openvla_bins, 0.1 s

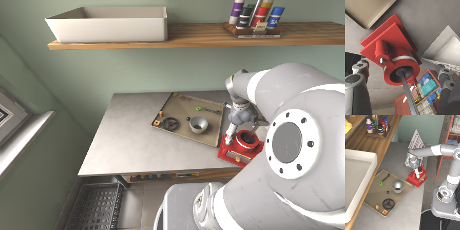R 348 85 617, 36 71 60, 84 -53 11, 152, tips 0 -92 177, 30 125 157, 0 90 178, -30 125 157. Base. Camera 1503, 0 -68 -73

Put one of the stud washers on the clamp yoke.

126 126 128 128 127 129 255 128 130 128 128 128 128 128 125 128 128 128 128 128 128 128
